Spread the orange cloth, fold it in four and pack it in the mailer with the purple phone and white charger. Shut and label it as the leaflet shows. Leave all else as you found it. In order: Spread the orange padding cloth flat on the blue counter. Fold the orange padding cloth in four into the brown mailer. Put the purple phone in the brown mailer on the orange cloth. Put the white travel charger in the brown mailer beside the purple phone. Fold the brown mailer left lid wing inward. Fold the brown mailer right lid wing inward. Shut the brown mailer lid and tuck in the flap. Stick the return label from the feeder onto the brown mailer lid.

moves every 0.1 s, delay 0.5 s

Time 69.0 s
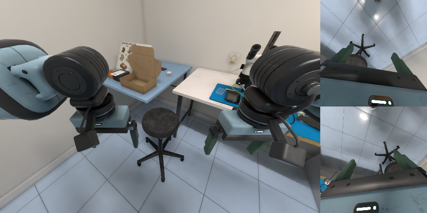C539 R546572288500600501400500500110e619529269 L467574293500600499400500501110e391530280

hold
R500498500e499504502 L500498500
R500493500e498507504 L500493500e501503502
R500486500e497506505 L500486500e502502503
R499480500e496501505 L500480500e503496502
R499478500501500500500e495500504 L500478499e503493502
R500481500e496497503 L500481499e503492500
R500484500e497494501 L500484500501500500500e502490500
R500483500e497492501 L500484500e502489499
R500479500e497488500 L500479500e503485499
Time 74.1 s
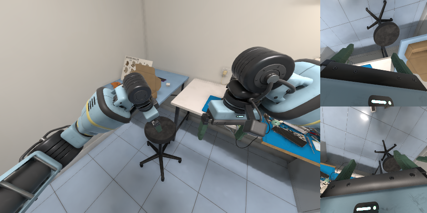C539 R546574301500600500400500500110e612554283 L492593337518593531452481586110e421581293

L502521507504514510500e517520487
L501520506504514510500e517517487
L500520504503514510500e516516486
L499520502501512510500e515514487
L499519500500511509500e513513488
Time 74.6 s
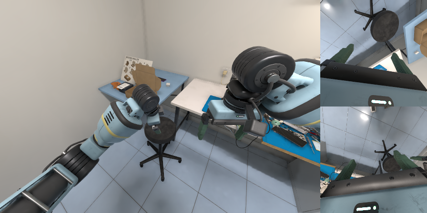C539 R546574301500600501400500500110e612554283 L496603344515591538486464592110e432593288

L498518499500510509500e512512488
L498516499500509508500e510510489
L498514499500508507500e509508491
L499512498500507506500e508507492
L499510498499506505500e507505493
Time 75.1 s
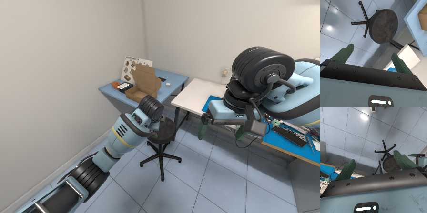C539 R546574301500600500400500500110e612554283 L496615347508591540517460590110e441602281

L499508499499504504500e505503495
L499505499500503502500e503502496
L500503499500502501500e502502498
L500501500
hold
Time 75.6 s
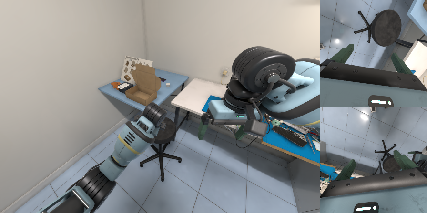C539 R546574301500600500400500500110e612554283 L495623346502592539537463585110e447607275

hold
hold
hold
R499501499499500501500
R497502497498501502500
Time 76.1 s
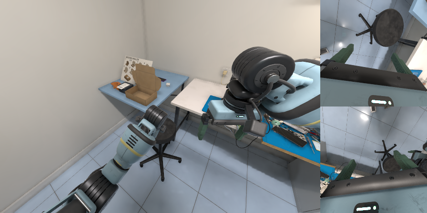C539 R546574301500600500400500500110e612554283 L495626346500593538543466584110e449609273

R495503494497503504500
R492504491494505505500e502502498
R490505488492506507500e505502496
R487505486490507509500e506504495
R484505482487509510500e505507495
R482503479485511511500e504507495
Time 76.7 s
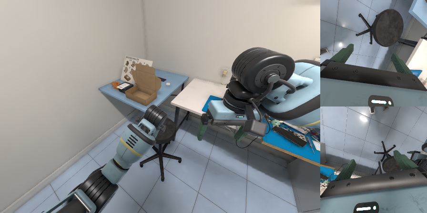C539 R545575300498600499400498501110e612554283 L495626346500593538543466584110e449609273

R479501477482512512500e506508494
R477497476480514512500e506508494
R475491476477516513500e505508494
R474486476475517513500e506509493
R473480478472517513500e506509493
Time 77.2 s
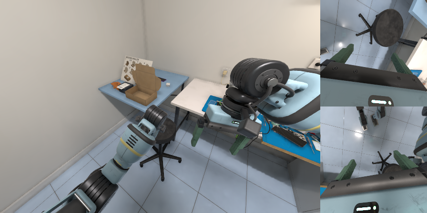C539 R538577293481596482403484517110e614557282 L495626346500593538543466584110e449609273

R473474481470518513500e505508493
R473469486469518513500e505508493
R474464491468518512500e504508494
R476459497466518512500e504508494
R478456504464518512500e504508494
